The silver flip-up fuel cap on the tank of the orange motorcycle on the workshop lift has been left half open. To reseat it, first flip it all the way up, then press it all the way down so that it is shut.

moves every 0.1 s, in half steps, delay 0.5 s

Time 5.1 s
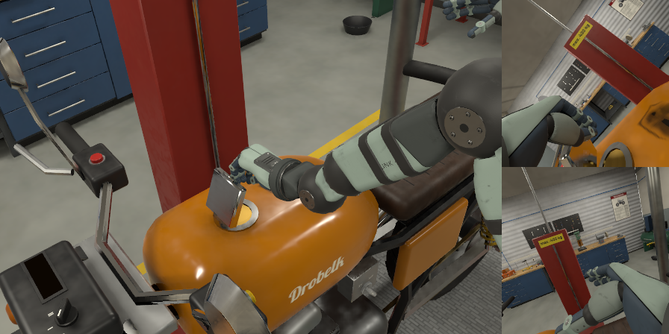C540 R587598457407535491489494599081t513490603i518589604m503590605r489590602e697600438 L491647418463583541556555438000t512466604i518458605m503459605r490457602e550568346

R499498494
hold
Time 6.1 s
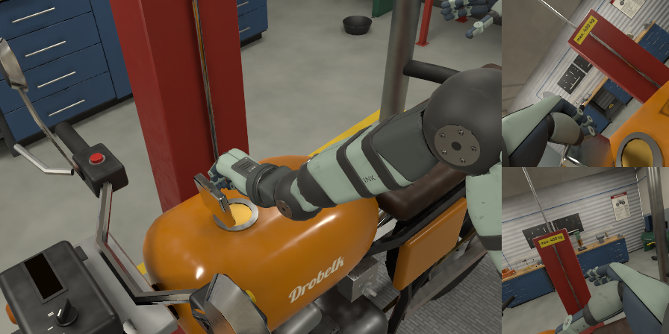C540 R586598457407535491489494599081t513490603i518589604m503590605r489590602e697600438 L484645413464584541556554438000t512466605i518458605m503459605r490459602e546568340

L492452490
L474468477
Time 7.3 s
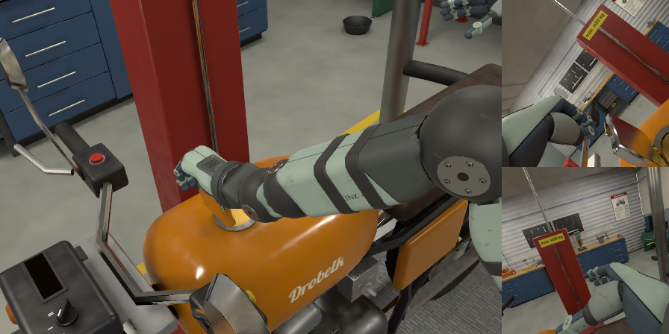C540 R585598456407535491489494599081t513490603i518589604m503590605r489590602e697600438 L471637403464584540557554438000t512465604i518458606m503459605r490458602e542566331

L552500534t501492497i499505498m500502499
L548508532t503481491i498512495m500505497
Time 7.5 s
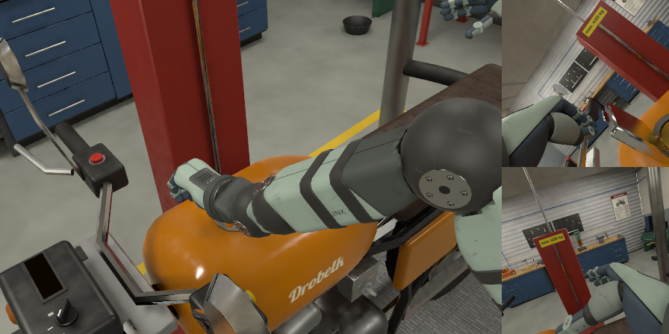C540 R586598456407535491489494599081t513490603i518589604m503590605r489590602e697600438 L469641402464584540557554438000t512465604i518458606m503459605r490458602e538568331

L544518531t504474486i498516492m501507495
L539530526t505472484i500519490m501508495
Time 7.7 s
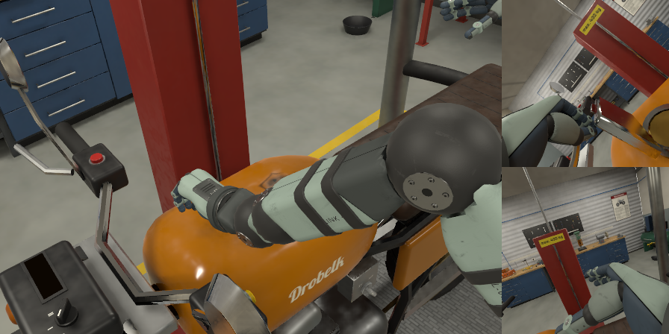C540 R585598456407535491489494599081t513490603i518589604m503590605r489590602e697600438 L471646403464584540557554438000t512465604i518458606m503459605r490458602e537570333

L534538523t506470482i501522489m501509495
L526538517t506468479i498523487m500510494
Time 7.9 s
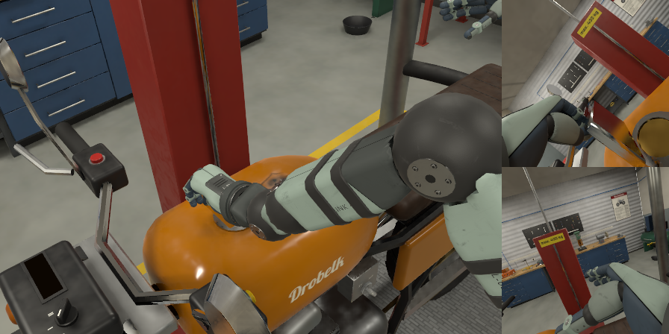C540 R585598456407535491489494599081t513490603i518589604m503590605r489590602e697600438 L474647406464584540557554438000t512465604i518458606m503459605r490458602e540569336

L519536510t507470480i497524486m501512494r500504500
R501498496 L511530504t506476485i498516491m502508495r499500500
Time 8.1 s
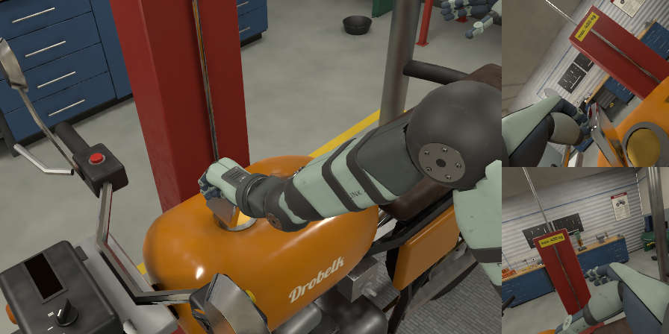C540 R586598456407535491489494599081t513490603i518589604m503590605r489590602e697600438 L481647410463584540557554438000t512464604i516458605m503459605r490458602e543569339

L504522501t505483491i498512494m501506497r500502500
L502512500t503492496i500505498m502503499r500498500
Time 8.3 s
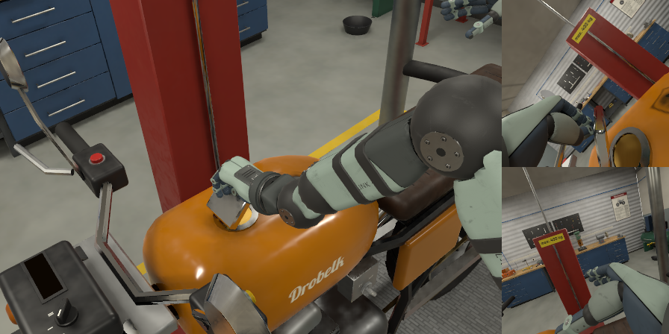C540 R586598456407535491489494599081t513490603i518589604m503590605r489590602e697600438 L485650414463584540557554438000t512462603i517458605m505459604r490458602e544570343

Lt502497498i500506498r500503500
Lt500504500i500503499m501501500
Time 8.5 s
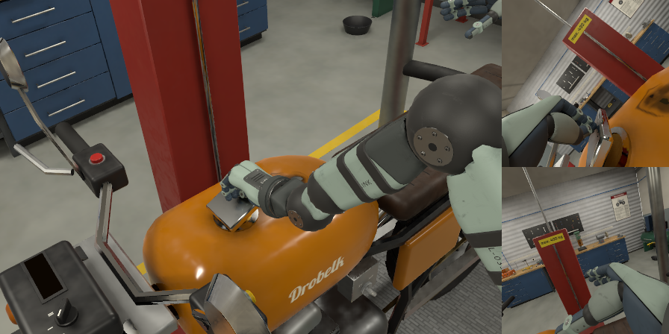C540 R586598457407535491489494599081t513490603i518589604m503590605r489590602e697600438 L488655416463584540557554438000t511459602i517461604m503459604r490458602e545572346

Li499502499
hold
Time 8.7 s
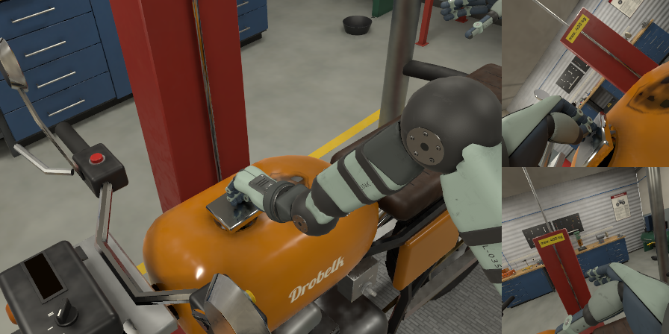C540 R586598457407535491489494599081t513490603i518589604m503590605r489590602e697600438 L490659417463584540557554438000t511458602i518462604m502460604r489460602e544574349

L501502496t500498500i499503499m500501500r500499500
L501476494t500508503i500494502m499491503r499489503
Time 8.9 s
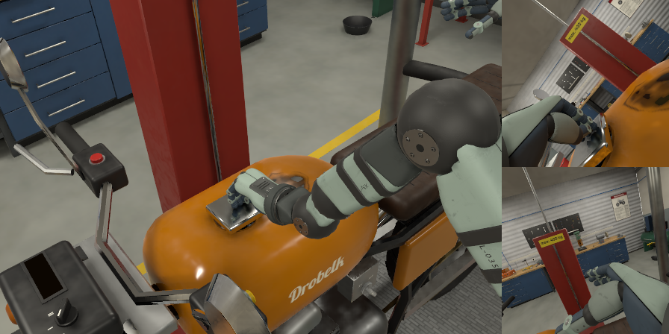C540 R586598456407535491489494599081t513490603i518589604m503590605r489590602e697600438 L490660417463584540556555438000t511459602i519461605m502460604r489459602e544575349

L504444491t500529505i501471505m499470505r497469505
L513418483t500542502i500454501m499455501r499456501
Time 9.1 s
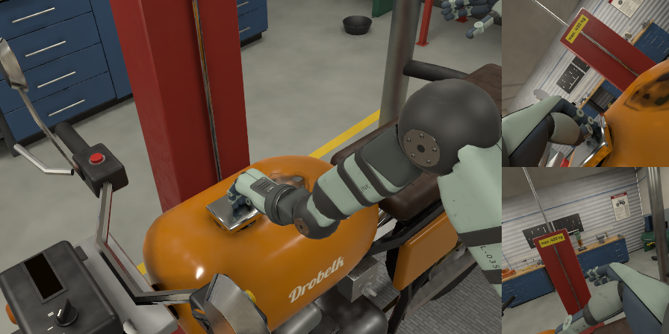C540 R586598456407535491489494599081t513490603i518589604m503590605r489590602e697600438 L490660417463584540556555438000t512461602i520462604m503460605r489461602e544575349

L523410473t501540498i498458498m501466499r501464498
L533414462t502525496i497474495m502483497
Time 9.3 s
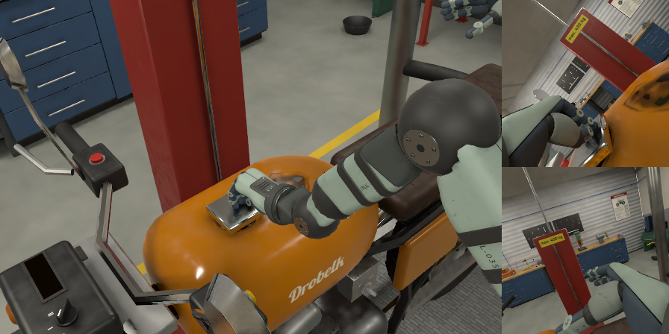C540 R586598456407535491489494599081t513490603i518589604m503590605r489590602e697600438 L490660417463584540556555438000t511462602i520462604m503460605r489462602e544575349

L541424452m501490497r502489497
L546442447t501504499e559460444
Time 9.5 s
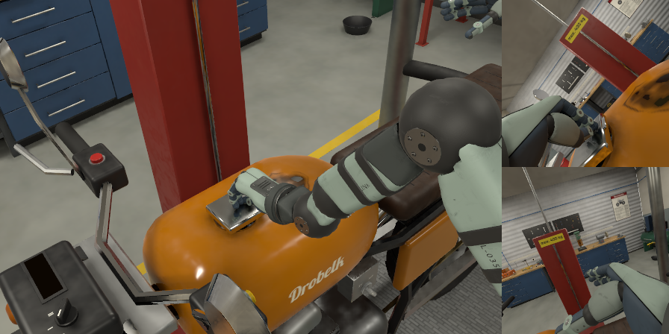C540 R586598457407535491489494599081t513490603i518589604m503590605r489590602e697600438 L490658417463584540557554438000t511462602i520461604m503459605r489459603e544574348

L544460447
L527478465
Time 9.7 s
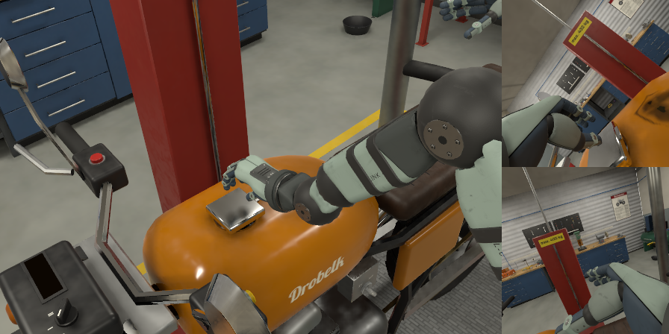C540 R585598457407535491489494599081t513490603i518589604m503590605r489590602e697600438 L491649416463584540557554438039t511486607i521437609m502432610r487433607e548568344

L510492488
L500500498
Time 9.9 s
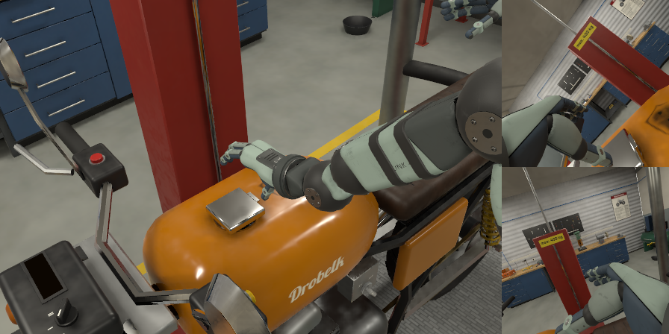C540 R586598456407535491489494599081t513490603i518589604m503590605r489590602e697600438 L495640412463584540556555438078t512507604i519416606m503416607r488415604e554562337

hold
hold
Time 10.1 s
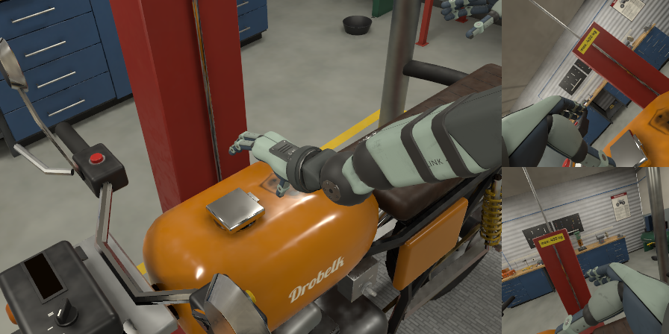C540 R586598456407535491489494599081t513490603i518589604m503590605r489590602e697600438 L500633406463584540556555438081t513510603i518415605m503411606r489411603e561558330

hold
L503498493
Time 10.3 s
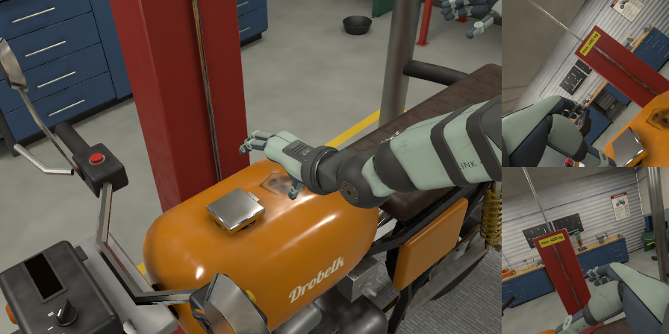C540 R586598456407535491489494599081t513490603i518589604m503590605r489590602e697600438 L503630402463584540556555438081t513511603i518415605m503410605r489410603e565555326

L503498493
hold
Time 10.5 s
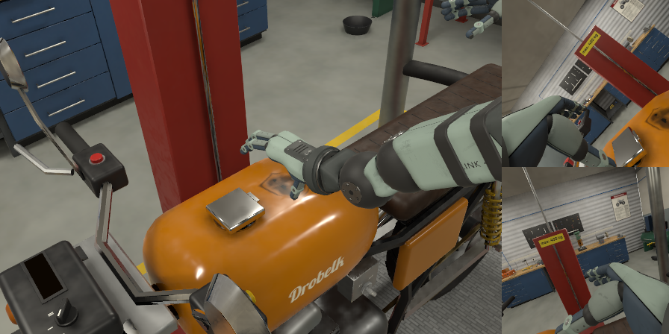C540 R586598456407535491489494599081t513490603i518589604m503590605r489590602e697600438 L504630402463584540556555438081t513511603i518415605m503410605r489410603e565555326

hold
hold
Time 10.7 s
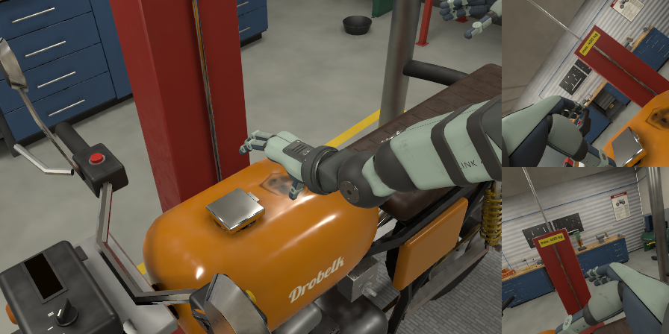C540 R585598457407535491489494599081t513490603i518589604m503590605r489590602e697600438 L503630403463584540557554438081t513511603i518415605m503410605r489410603e565555326

hold
hold
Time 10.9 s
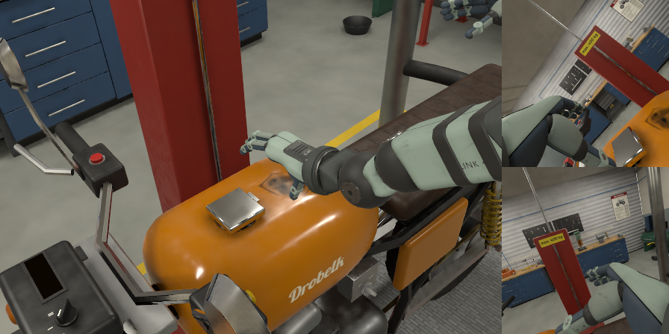C540 R586598456407535491489494599081t513490603i518589604m503590605r489590602e697600438 L503630402463584540556554438081t513511603i518415605m503410605r489410603e565555326

hold
hold
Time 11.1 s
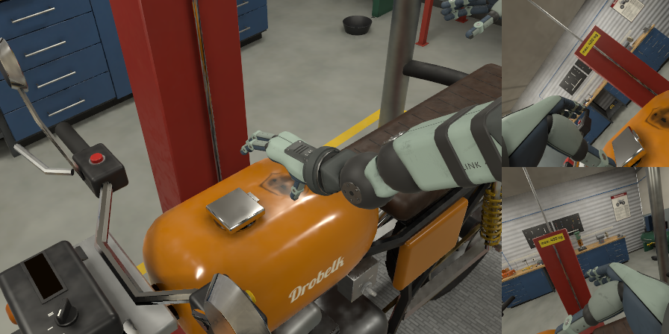C540 R586598456407535491489494599081t513490603i518589604m503590605r489590602e697600438 L504630402463584540556554438081t513511603i518415605m503410605r489410603e565555325

hold
hold
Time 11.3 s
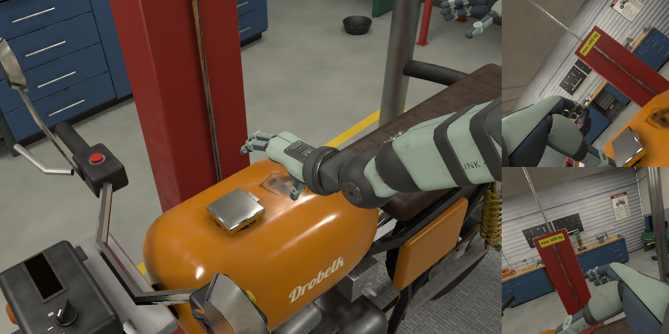C540 R586598457407535491489494599081t513490603i518589604m503590605r489590602e697600438 L504630402463584540557554438081t513511603i518415605m503410605r489410603e565555326

hold
hold
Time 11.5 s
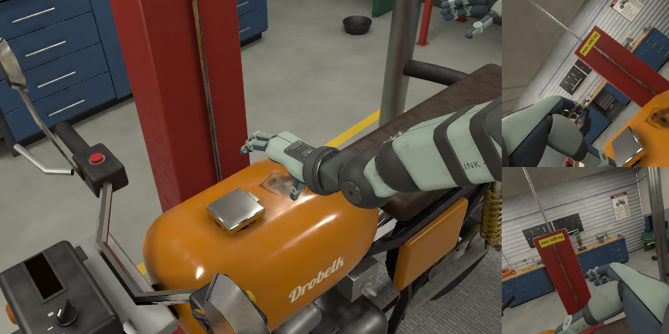C540 R586598457407535491489494599081t513490603i518589604m503590605r489590602e697600438 L504630402463584540557554438081t513511603i518415605m503410605r489410603e565555326

hold
hold
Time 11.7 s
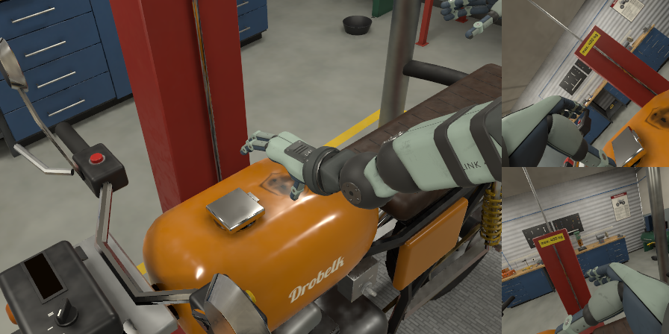C540 R586598456407535491489494599081t513490603i518589604m503590605r489590602e697600438 L504630402463584540557554438081t513511603i518415605m503410605r489410603e565555326

hold
hold
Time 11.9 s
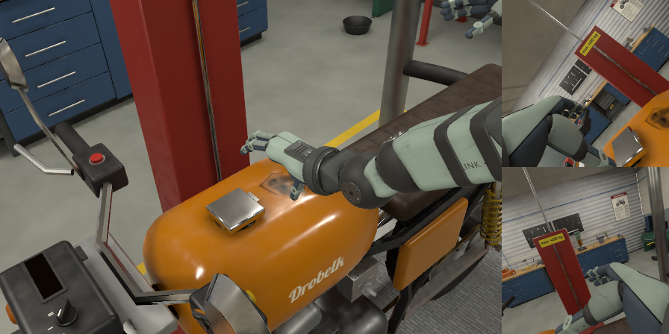C540 R586598456407535491489494599081t513490603i518589604m503590605r489590602e697600438 L504630402463584540557554438081t513511603i518415605m503410605r489410603e565555326

hold
hold
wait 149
done
